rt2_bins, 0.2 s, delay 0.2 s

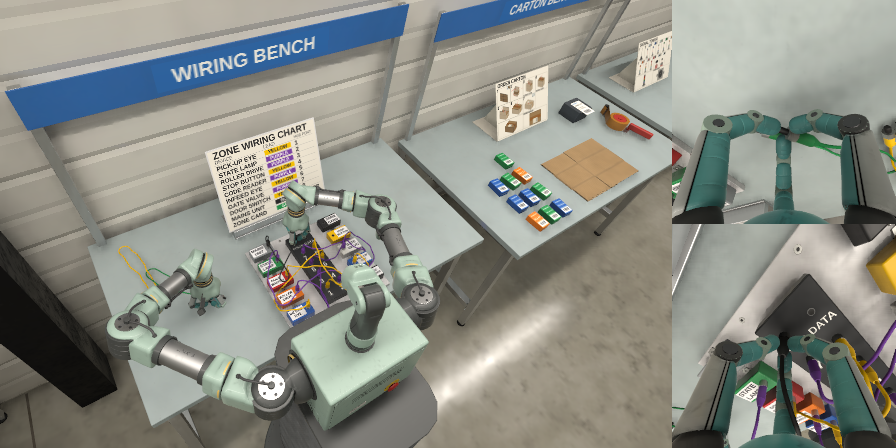R 579 -147 74, 0 1 -100, -97 -23 0, 11, tips 0 -15 146, 11 7 145, -11 7 146. L 500 219 44, 2 -1 -100, -2 100 -1, 13, tips 0 15 132, 11 -7 131, -13 -8 132. Base. Camera -242 334 1332, 49 -40 -77, -54 -84 9

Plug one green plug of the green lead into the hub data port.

0 128 128 129 128 128 128 205 128 129 128 127 128 127 128 128 128 146 135 157 113 109 129 255 128 128 127 128 128 128 128 128 128 128 128 128
